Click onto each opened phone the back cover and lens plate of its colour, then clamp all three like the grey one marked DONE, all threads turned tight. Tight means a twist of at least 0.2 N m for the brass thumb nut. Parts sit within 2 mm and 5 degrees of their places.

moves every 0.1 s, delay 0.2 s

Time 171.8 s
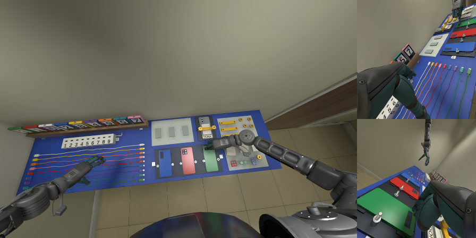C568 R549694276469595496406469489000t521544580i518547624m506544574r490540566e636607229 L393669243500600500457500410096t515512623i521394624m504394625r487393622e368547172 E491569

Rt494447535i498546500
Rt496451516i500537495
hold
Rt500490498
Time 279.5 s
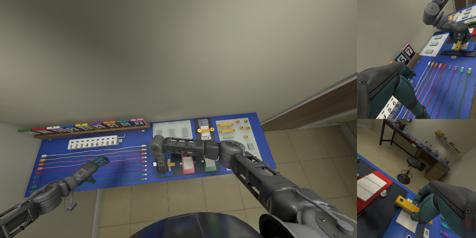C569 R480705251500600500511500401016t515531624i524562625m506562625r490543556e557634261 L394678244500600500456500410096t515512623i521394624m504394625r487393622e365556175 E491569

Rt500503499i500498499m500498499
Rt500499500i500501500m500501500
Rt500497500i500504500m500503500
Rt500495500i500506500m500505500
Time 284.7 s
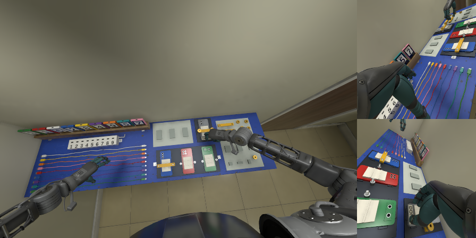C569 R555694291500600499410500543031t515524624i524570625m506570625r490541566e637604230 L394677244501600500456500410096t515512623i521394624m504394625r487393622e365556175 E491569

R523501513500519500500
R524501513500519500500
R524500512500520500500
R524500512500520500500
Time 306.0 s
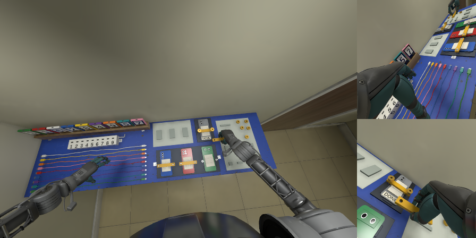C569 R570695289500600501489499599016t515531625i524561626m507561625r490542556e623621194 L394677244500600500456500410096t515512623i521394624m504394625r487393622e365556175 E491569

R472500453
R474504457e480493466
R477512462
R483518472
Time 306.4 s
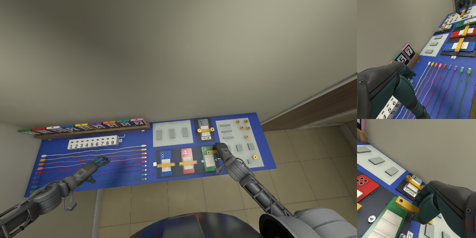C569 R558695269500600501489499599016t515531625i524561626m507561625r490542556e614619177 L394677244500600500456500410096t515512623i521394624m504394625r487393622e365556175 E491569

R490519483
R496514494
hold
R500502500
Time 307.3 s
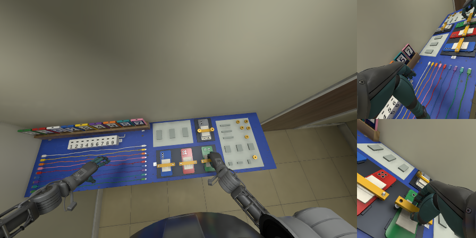C569 R552703259500600501489499599016t515531625i524561626m507561625r490542556e605619167 L394678244500600500456500410096t515512623i521394624m504394625r487393622e365556175 E491569

R501501500498501502500
R501502500
R500505501
R500506500
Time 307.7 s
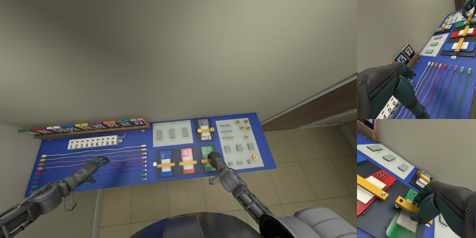C569 R552703258497600498491502600016t515531625i524561626m507561625r490542556e607619168 L394678244500600500456500410096t515512623i521394624m504394625r487393622e365556175 E491569

R499506500
R500507500
R500508500t501510497i500495498m499496498
R500505500t500503499i500498499m500499499
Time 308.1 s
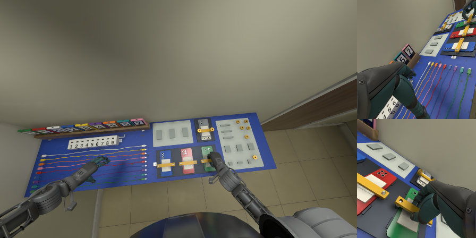C569 R552706259497600498491502600016t515531625i524561626m507561625r490542556e607620169 L394678244500600500456500410096t515512623i521394624m504394625r487393622e365556175 E491569

Rt500499500i500501500m500501500
Rt500497500i499504500m500504500
Rt500496500i500506500m500506500
Rt500494500i500510500m500508501r500499504
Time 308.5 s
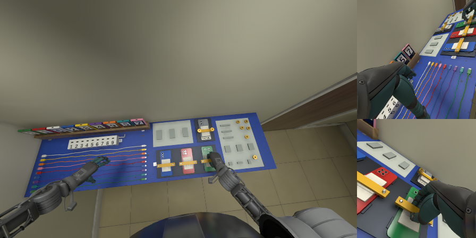C569 R552707259497600498491502600018t515529625i524561626m507562625r490542556e606620169 L394678244500600500456500410096t515512623i521394624m504394625r487393622e365556175 E491569

Rt500497500i500506500m500508501r500498506
Ri500503500r500498507
R500500500i500499500m500502500r500499505
R500496500m500498500r500500504
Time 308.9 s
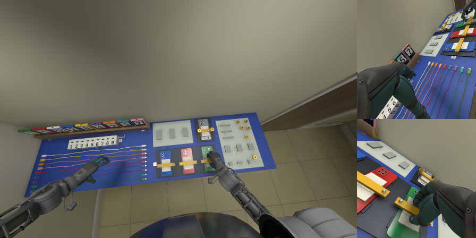C569 R552708259497600498491502600031t515524625i524570626m506570626r490541561e606620169 L394678244500600500456500410096t515512623i521394624m504394625r487393622e365556175 E491569

R500491500
R500487500
R500485500
R500486500
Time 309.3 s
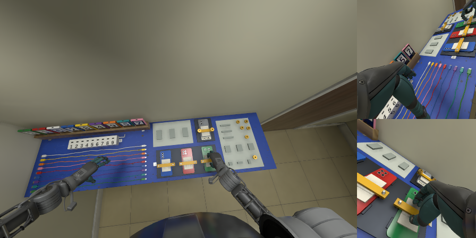C569 R552705259497600498491502600030t515524625i524569626m506569626r490540566e606620169 L394678244501600500456500410096t515512623i521394624m504394625r487393622e365556175 E491569

R500488500
hold
hold
hold
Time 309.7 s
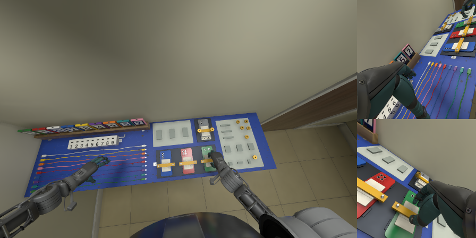C569 R552700258497600498491502600030t515524625i524569626m506569626r490540566e608618168 L394678244501600500456500410096t515512623i521394624m504394625r487393622e365556175 E491569

hold
Re509499508
Re522497520
Re530496529
Re531495534
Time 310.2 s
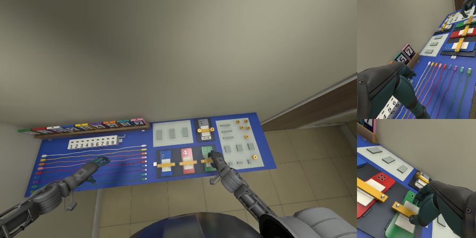C569 R552700258497600498491502600030t515524625i524569626m506569626r490540566e609617169 L394678244500600500456500410096t515512623i521394624m504394625r487393622e365556175 E491569

Re530494536
Re527494537
R501500500e524494538
Re520493538
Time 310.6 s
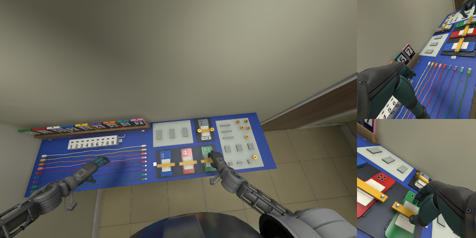C569 R552700259497600498491501600030t515524625i524569626m506569626r490540566e622616182 L394678244500600500456500410096t515512623i521394624m504394625r487393622e365556175 E491569

Re517493538
Re514493537
Re511493535
Re509493533
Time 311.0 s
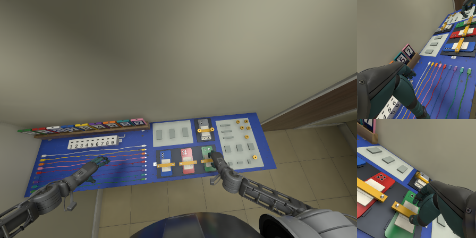C569 R552700259497600498491501600030t515524625i524569626m506569626r490540566e631613198 L394677244500600500456500410096t515512623i521394624m504394625r487393622e365556175 E491569

R501500500e507493531
Re505494529
Re503494528
R500500500500500499500e502495526
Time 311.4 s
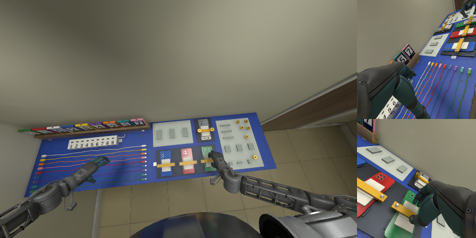C569 R552700259497600498491501600030t515524625i524569626m506569626r490540566e635610212 L394677244500600500456500410096t515512623i521394624m504394625r487393622e365556175 E491569

Re500496524
Re500496521
hold
hold
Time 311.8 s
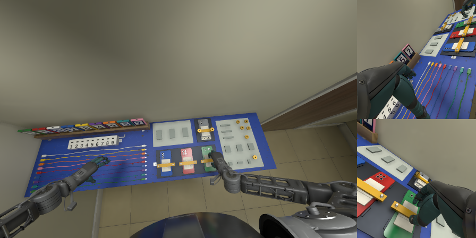C569 R552700259498600499491501600030t515524625i524569626m506569626r490540566e636608223 L394678244500600500456500410096t515512623i521394624m504394625r487393622e365556175 E491569

hold
R504494500
R510488500500501500500t500496500i500505500m500505500
R521487501500503500500
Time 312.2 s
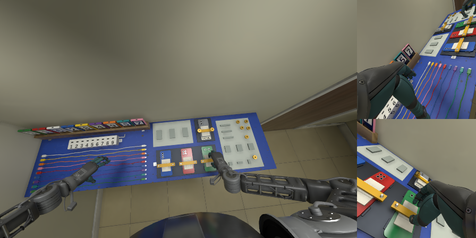C569 R553700259498600498491501600030t515524625i524569626m506569626r490540566e636607226 L394678244500600500456500410096t515512623i521394624m504394625r487393622e365556175 E491569

R531490502500505500500
R542495503500506499500
R549498503500506499500
R552500503500506499500
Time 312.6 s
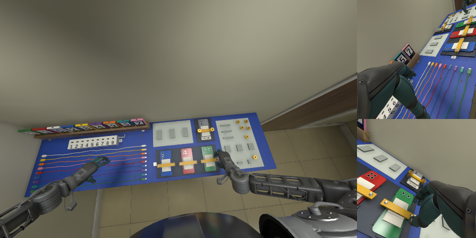C569 R563695259498600499496501600038t515520625i524574626m506574626r490540566e640598226 L394678244501600500456500410096t515512623i521394624m504394625r487393622e365556175 E491569

R552500503500507500500
R552500504501507500500
R552500503501507499500
R553500503500507499500
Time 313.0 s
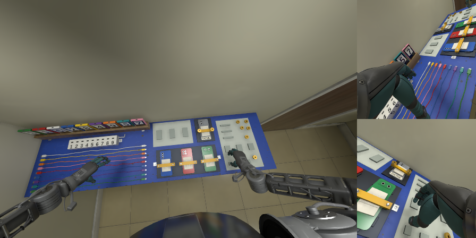C569 R584695260498600499505501600039t515520625i524574626m506574626r490540566e645581228 L394678244501600500456500410096t515512623i521394624m504394625r487393622e365556175 E491569

R552500503500507499500
R552500503500507499500
R551501502500507499500
R550502503501507499500
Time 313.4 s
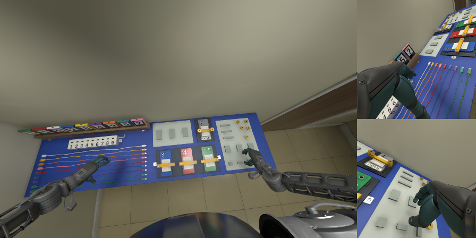C569 R606695262499600500515500599039t515520625i524574626m506574626r490540566e646568230 L394678244501600500456500410096t515512623i521394624m504394625r487393622e365556175 E491569

R547505503501506499500
R536516502500505499500
R524526501500503500500
R512526501500502500500
